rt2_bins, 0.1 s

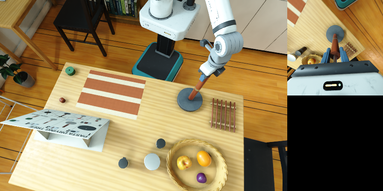R 476 438 1062, 0 0 -100, -91 42 0, 29. Base. Camera 924 383 1719, -32 -20 -93, -50 87 -2

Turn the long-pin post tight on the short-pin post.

0 128 128 128 128 128 129 164 128 128 128
